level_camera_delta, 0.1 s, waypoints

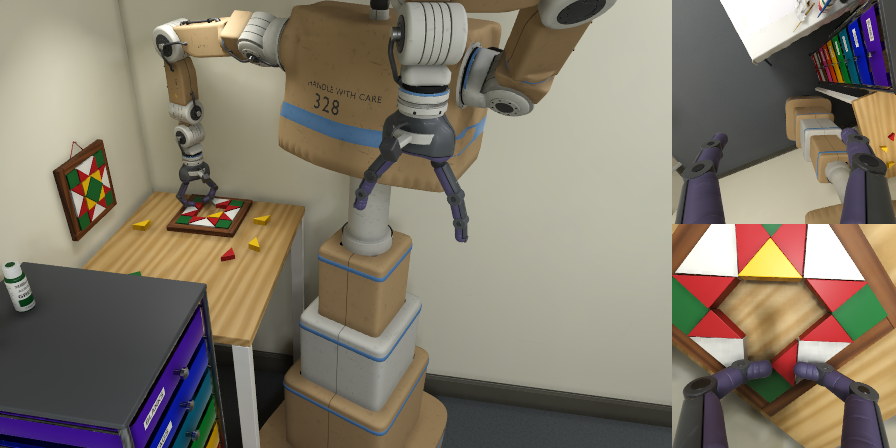R -405 819 1411, 0 100 1, -81 0 -59, 21, tips 0 -20 130, 0 18 130. L 108 360 604, 0 100 0, -86 0 51, 126, tips 0 75 146, 0 -74 147. Base. Camera 840, 1 53 85, 100 -3 0

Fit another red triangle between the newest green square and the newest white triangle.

R500500500500498499485t500503499i500496498 L500500500500500500500 B500500499
